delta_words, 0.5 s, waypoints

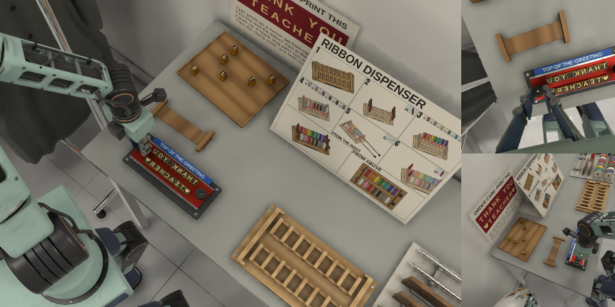R -194 1067 473, 0 100 0, 78 0 -63, 25. Camera 1129, 3 92 39, 100 -3 0

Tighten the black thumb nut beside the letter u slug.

R right 2 near 1 cw 17 close 11
